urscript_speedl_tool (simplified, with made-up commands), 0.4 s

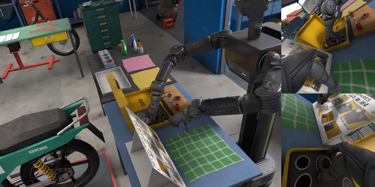R -18 956 1081, 0 100 0, -44 0 -90, 61, tips 12 3 105, 20 74 106, 5 79 105, -8 34 52, -18 34 47. L 104 868 900, -2 100 1, 81 2 -59, 81, tips 13 9 104, 20 -88 105, 6 -88 105, -8 -34 56, -18 -33 51. Base. Camera 993, -7 57 82, 99 12 0

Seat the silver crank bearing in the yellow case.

right: speedl(in_tool([0.012, -0.047, -0.088, 0.00, 0.00, 0.00]), a=5)
right: rq_move(84)
right: set_thumb([0.000, 0.010, 0.000])
right: set_index([0.000, -0.006, 0.000])
right: set_middle([0.000, -0.013, 0.000])
right: set_ring([0.000, 0.000, 0.010])
right: set_little([0.003, -0.003, 0.007])
left: speedl(in_tool([0.000, 0.000, 0.000, 0.00, 0.00, 0.00]), a=5)
left: rq_move(0)
left: set_thumb([0.000, 0.000, 0.000])
left: set_index([0.000, 0.000, 0.000])
left: set_middle([0.000, 0.000, 0.000])
left: set_ring([0.000, 0.000, 0.000])
left: set_little([0.000, 0.000, 0.000])
set_base([0.000, 0.000, 0.000])
